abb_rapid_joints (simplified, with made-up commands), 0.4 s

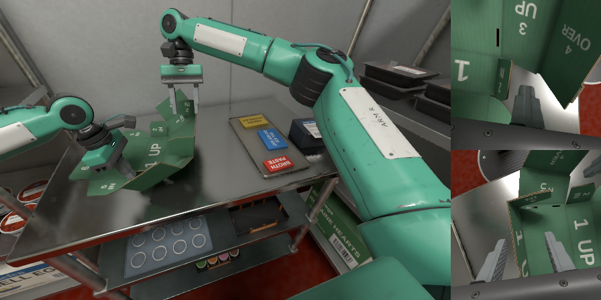R joints 106 15 -91 62 123 -110 -115, 637 -65 212, -36 9 -93, 22 98 1, 52. L joints 94 41 -86 106 104 -84 -39, 551 123 84, -7 -26 -96, -97 24 0, 0. Torso joints 568. Base. Head -18 40. Camera 137 -26 469, 73 -24 -65, -31 -95 0
T_ROB_R: MoveAbsJ [106.4,15.4,-91.2,61.5,122.8,-110.0,-114.8], v10, fine, tool0;
T_ROB_R: g_MoveTo 51.7;
T_ROB_L: MoveAbsJ [93.6,41.4,-85.8,105.5,104.1,-83.7,-39.5], v10, fine, tool0;
T_ROB_L: g_MoveTo 0.0;
Set_torso [568.2];
Set_base [0.0,0.0,0.0];
Set_head [-17.9,40.0];

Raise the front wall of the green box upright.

T_ROB_R: MoveAbsJ [102.6,20.7,-88.4,65.7,125.4,-106.9,-116.2], v80, fine, tool0;
Set_base [0.0,-0.2,0.0];
